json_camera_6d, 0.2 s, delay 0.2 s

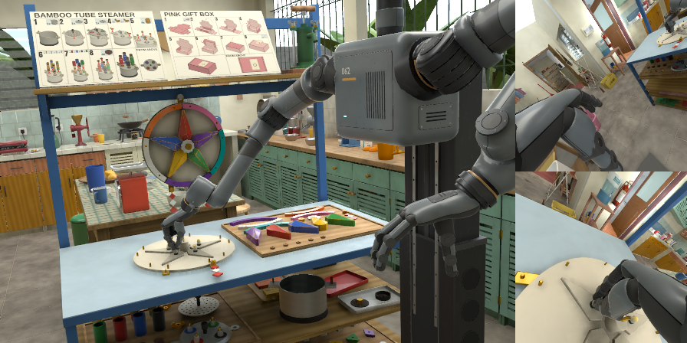R -279 251 1600, 6 98 18, -96 1 28, 0, tips 16 40 123, 24 51 125, 6 49 123, -13 41 61. L 254 147 766, -14 97 20, 99 15 -7, 96, tips 17 13 122, 29 -106 123, 6 -107 125, -18 -107 121. Base. Camera 1381, -7 -98 -18
{"right": {"position": [-0.279, 0.251, 1.600], "rotation": [-0.274, 0.191, -0.943, -0.960, 0.009, 0.280], "gripper": 0.000, "thumb": [0.016, 0.040, 0.123], "index": [0.024, 0.051, 0.125], "middle": [0.006, 0.049, 0.123], "ring": [-0.013, 0.041, 0.061]}, "left": {"position": [0.254, 0.147, 0.766], "rotation": [0.094, -0.186, 0.978, 0.986, 0.153, -0.066], "gripper": 0.096, "thumb": [0.017, 0.013, 0.122], "index": [0.029, -0.106, 0.123], "middle": [0.006, -0.107, 0.125], "ring": [-0.018, -0.107, 0.121]}, "base": [0.000, 0.000, 0.000]}

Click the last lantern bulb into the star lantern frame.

{"right": {"position": [-0.276, 0.274, 1.606], "rotation": [-0.273, 0.191, -0.943, -0.959, 0.022, 0.282], "gripper": 0.000, "thumb": [0.018, 0.047, 0.121], "index": [0.024, 0.047, 0.123], "middle": [0.006, 0.049, 0.123], "ring": [-0.013, 0.041, 0.063]}, "left": {"position": [0.250, 0.147, 0.768], "rotation": [0.094, -0.185, 0.978, 0.987, 0.149, -0.067], "gripper": 0.096, "thumb": [0.017, 0.013, 0.122], "index": [0.029, -0.106, 0.124], "middle": [0.006, -0.107, 0.125], "ring": [-0.018, -0.107, 0.121]}, "base": [0.000, 0.000, 0.000]}
